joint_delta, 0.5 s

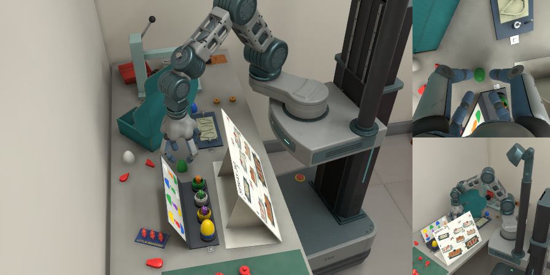R joints 56 -80 26 103 0 51 -86, 513 22 74, 0 0 -100, -34 94 0, 53, tips 0 -36 157, 36 0 157, 0 36 157, -36 0 158. Torso joints 485. Base. Camera 727 990 1026, -22 -71 -67, -94 33 -4

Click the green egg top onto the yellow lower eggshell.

R498504525503504468500501t500499500i500500500m500500500r500500500
